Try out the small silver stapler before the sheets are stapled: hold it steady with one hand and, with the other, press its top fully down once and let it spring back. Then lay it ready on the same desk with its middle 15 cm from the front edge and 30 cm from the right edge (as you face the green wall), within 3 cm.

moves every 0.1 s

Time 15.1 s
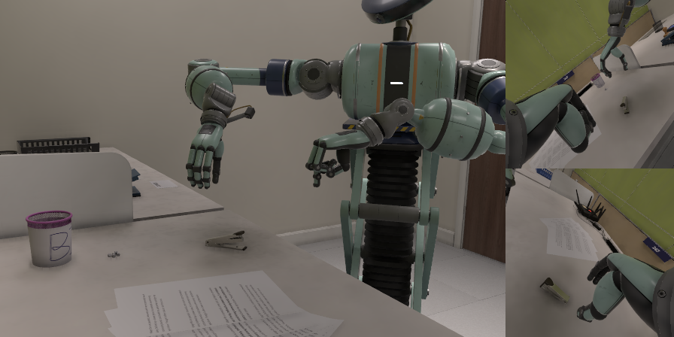C510 R475562549499600495472495404055t515512625i521582625m504582625r487583622e463502657 L535557521466594495593534513000t521456580i517453624m506456574r490460566e655537526

R498500504
hold
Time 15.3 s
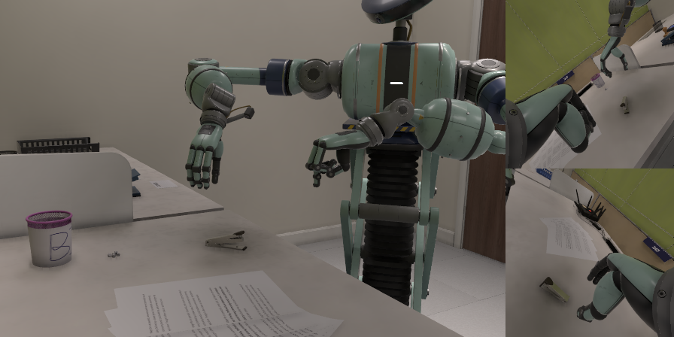C510 R475563549499600495472495404055t515512625i521582625m504582625r487583622e463502657 L535557521466594495593534513000t521456580i517453624m506456574r490460566e655537526

hold
hold
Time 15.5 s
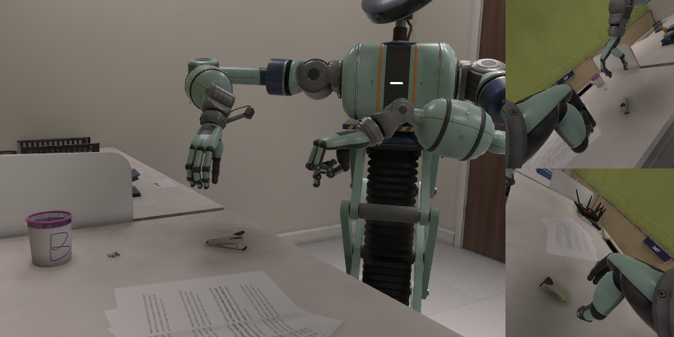C510 R475563549499600495472495404055t515512625i521582625m504582625r487583622e463502657 L535557521466594495593534513000t521456580i517453624m506456574r490460566e655537526

hold
hold
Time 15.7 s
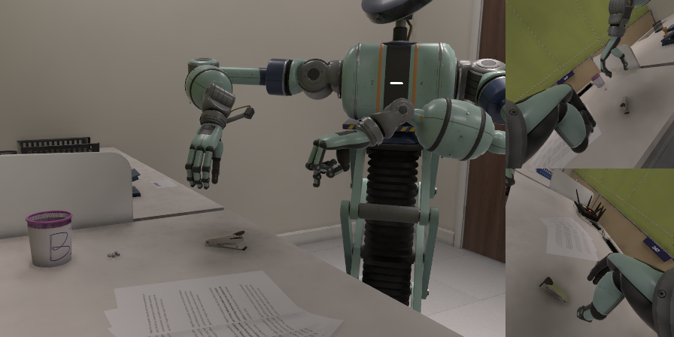C510 R475563549499600495472495404055t515512625i521582625m504582625r487583622e463502657 L535557521466594495593534513000t521456580i517453624m506456574r490460566e655537526

hold
hold
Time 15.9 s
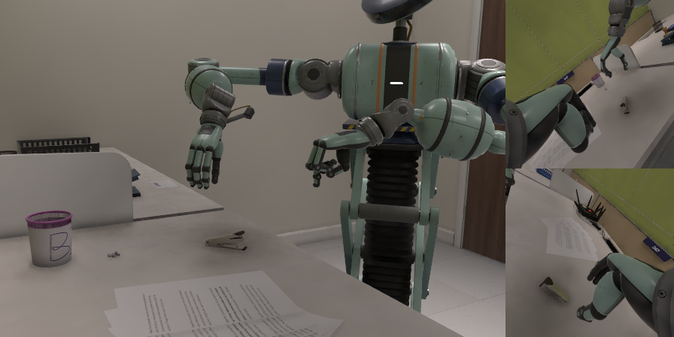C510 R475563549499600495472495404055t515512625i521582625m504582625r487583622e463502657 L535557521466594495593534513000t521456580i517453624m506456574r490460566e655537526

done
